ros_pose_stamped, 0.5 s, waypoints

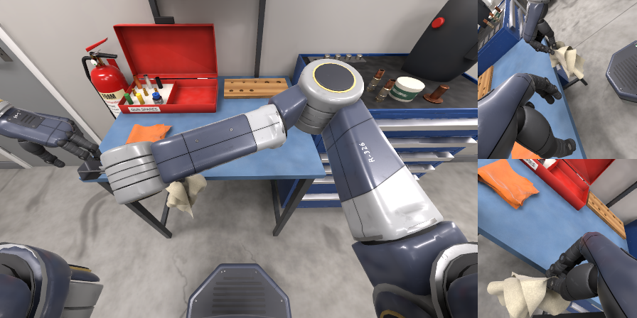R 362 153 944, 5 0 -100, 100 3 5, 0, tips 14 37 125, 23 47 125, 5 48 124, -10 43 56, -22 42 51. L 363 392 1000, 0 0 -100, -8 100 0, 65, tips 15 -7 124, 24 -86 125, 7 -87 125, -10 -41 66, -21 -39 59. Base. Head 0 52. Camera 108 2 1340, 61 0 -79, 0 -100 0
right_pose: {position: {x: 0.3621, y: 0.1533, z: 0.9441}, orientation: {x: 0.698, y: 0.716, z: 0.018, w: 0.020}}
right_gripper: {position: 0.0000}
right_thumb: {thumb_x: 0.0141, thumb_y: 0.0369, thumb_z: 0.1252}
right_index: {index_x: 0.0232, index_y: 0.0473, index_z: 0.1247}
right_middle: {middle_x: 0.0051, middle_y: 0.0475, middle_z: 0.1244}
right_ring: {ring_x: -0.0102, ring_y: 0.0431, ring_z: 0.0561}
right_little: {little_x: -0.0219, little_y: 0.0419, little_z: 0.0509}
left_pose: {position: {x: 0.3627, y: 0.3921, z: 1.0001}, orientation: {x: 0.042, y: -0.999, z: 0.001, w: 0.000}}
left_gripper: {position: 0.0650}
left_thumb: {thumb_x: 0.0148, thumb_y: -0.0066, thumb_z: 0.1243}
left_index: {index_x: 0.0235, index_y: -0.0863, index_z: 0.1255}
left_middle: {middle_x: 0.0066, middle_y: -0.0870, middle_z: 0.1250}
left_ring: {ring_x: -0.0097, ring_y: -0.0405, ring_z: 0.0663}
left_little: {little_x: -0.0212, little_y: -0.0388, little_z: 0.0594}
base: {forward: 0.0000, left: 0.0000, turn_left: 0.000}
head: {pan: -0.001, tilt: 0.907}

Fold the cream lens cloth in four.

right_pose: {position: {x: 0.3640, y: 0.1532, z: 0.9102}, orientation: {x: 0.699, y: 0.715, z: 0.004, w: 0.003}}
right_thumb: {thumb_x: 0.0182, thumb_y: 0.0693, thumb_z: 0.1099}
right_index: {index_x: 0.0188, index_y: 0.0333, index_z: 0.1184}
right_middle: {middle_x: 0.0047, middle_y: 0.0363, middle_z: 0.1174}
right_ring: {ring_x: -0.0107, ring_y: 0.0427, ring_z: 0.0556}
right_little: {little_x: -0.0213, little_y: 0.0411, little_z: 0.0515}
left_pose: {position: {x: 0.3626, y: 0.3922, z: 1.0003}, orientation: {x: 0.042, y: -0.999, z: 0.001, w: 0.000}}
left_gripper: {position: 0.0645}
left_thumb: {thumb_x: 0.0150, thumb_y: -0.0074, thumb_z: 0.1250}
left_index: {index_x: 0.0235, index_y: -0.0860, index_z: 0.1255}
left_middle: {middle_x: 0.0066, middle_y: -0.0862, middle_z: 0.1257}
left_ring: {ring_x: -0.0097, ring_y: -0.0406, ring_z: 0.0664}
left_little: {little_x: -0.0209, little_y: -0.0387, little_z: 0.0593}
